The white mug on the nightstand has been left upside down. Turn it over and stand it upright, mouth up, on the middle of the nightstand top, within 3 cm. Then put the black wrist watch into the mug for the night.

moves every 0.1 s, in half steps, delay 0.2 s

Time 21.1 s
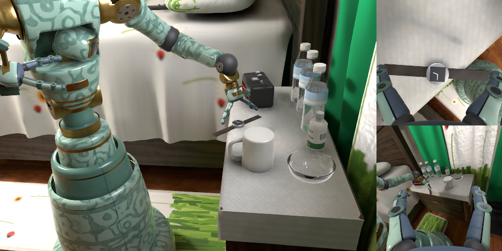C529 R435548390592515536531525408083t500450596i500549597e370591403 L530623473521592468416500445083t500569583i500430583e475572529

hold
L498488498t500496503i500505505
L498478496t500496503
L494468486t500496503
L492464472t500497502i500504503
L488466454500496500500t500497503i500504503
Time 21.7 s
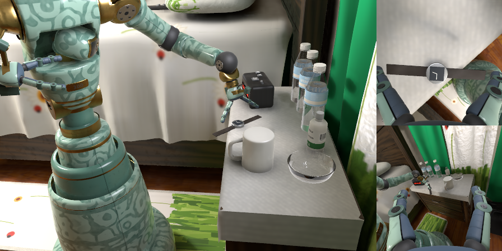C529 R435548390592515536531525408083t500450596i500549597e370591403 L530621472521592468416500445083t500568584i500430583e476571529

L484474440500492500500t500497503i500504503
L482476422500486500500t500499501i500503502
L482476408500484502500t500490506i500516509
L486470406500482502500t500497502i500506504
L490464410500480500500t500486507i500522509
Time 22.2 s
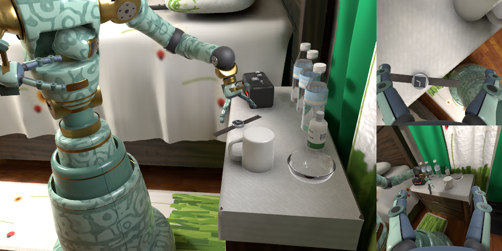C529 R435548390592515536531525408083t500450596i500549597e370591403 L526613458523593470420500440083t500564587i500435587e481573524

L498454418500478500500t500504497i500494496
L504446428498480500500t500505497i500492495
L510446446498482500500
L516450462500484500500
L516464474500488500500
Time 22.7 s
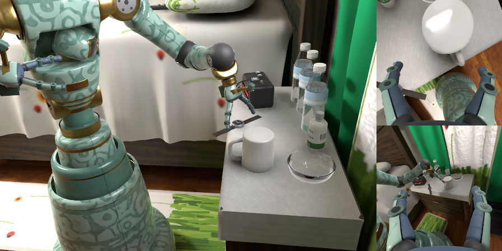C529 R435548390592515536531525408083t500450596i500549597e370591403 L525603434528593475432500426083t500560590i500443592e492579502

L514480484500492500500
L510498492
L508508498
L504506500498500498500
hold
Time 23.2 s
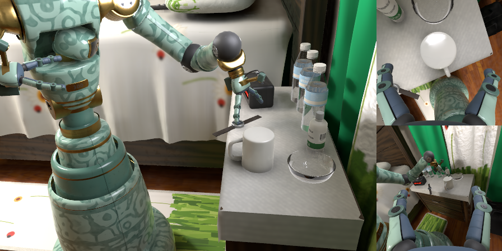C529 R435548390592515536531525408083t500450596i500549597e370591403 L529595427530593478440500420083t500564588i500437588e496578492

hold
L502510500500498500500t500495503i500505503
L504522498
L506534496500494500500t500495503i500505503
L506542494500490502500t500496503i500504503
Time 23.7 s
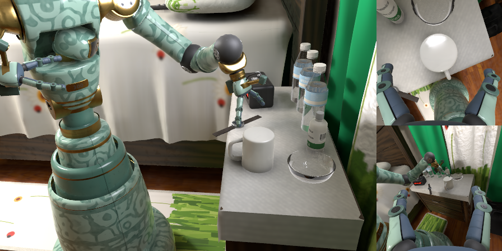C529 R435548390592515536531525408083t500450596i500549597e370591403 L530597427531592477441500419083t500563588i500438588e495579492

L508548494t500496503i500503503
L510548494500498500500t500496503i500503503
L508538496t500496503i500505503
L506524496t500496503i500507504
L504512498t500496502i500507503
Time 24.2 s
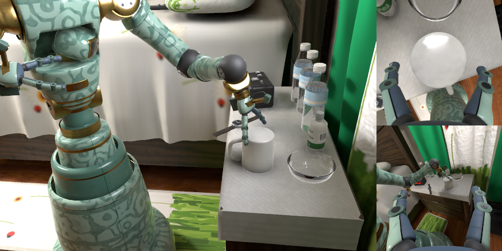C529 R435548390592515536531525408083t500450596i500549597e370591403 L532609425531593479445500417083t500556593i500443593e492582490

Lt500495502i500506502
Lt500495501i500506501
Li500506500
Lt500498500i500505500
L498498502t500496500i500505500
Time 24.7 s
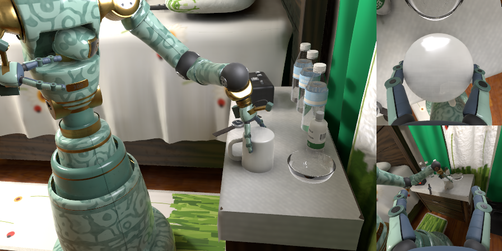C529 R435548390592515536531525408083t500450596i500549597e370591403 L533612424531593479445500417082t500547597i500454597e492583489

Lt500496500i500501500
Lt500496500i500500501
Lt500496500
hold
Lt500494501i500511502
Lt500481501i500534499
Lt500467498i500551490
Lt500464495i500553486
Lt500462494i500552485
hold
Rt500496498i500504498 Lt500464494
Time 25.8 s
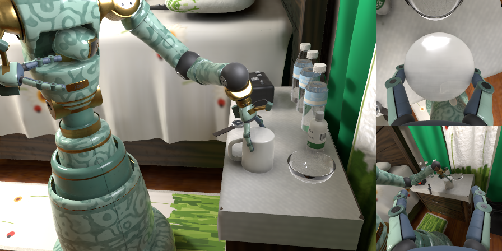C529 R435548390592515536531525408083t500450596i500549597e370591403 L533612424531593479445500417071t500541597i500459597e492583489

Rt500489494i500512494
Rt500481488i500519488
Rt500481485i500520485
Rt500486488
Ri500508492
hold
